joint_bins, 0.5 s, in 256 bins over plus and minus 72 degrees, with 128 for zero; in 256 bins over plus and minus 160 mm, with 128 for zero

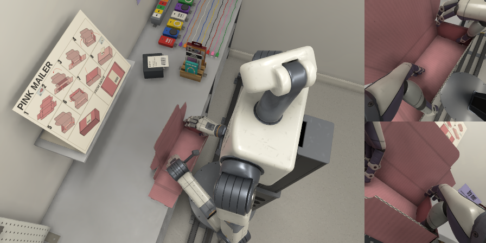R joints -21 33 -60 106 -79 -68 103, 277 -141 814, 53 -10 -84, 84 -6 53, 82, tips 15 0 124, 21 94 125, 4 101 125, -12 96 121, -27 93 108. L joints -16 14 -29 113 17 -74 2, 261 58 800, -40 -2 -92, -78 54 33, 96, tips 17 10 122, 21 -106 124, 5 -107 125, -14 -107 121, -28 -104 102. Torso joints 842. Base. Camera 164 412 2122, 13 -40 -91, -94 -33 1

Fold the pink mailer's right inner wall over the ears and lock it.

128 126 129 127 130 127 127 179 128 128 128 128 128 128 128 124 126 128 128 128 128 128 128 128 128 128 128 128 128 128 255 128 128 128 128 128 128 127 128 128 129 128 129 128 128 128 128 128 128 128
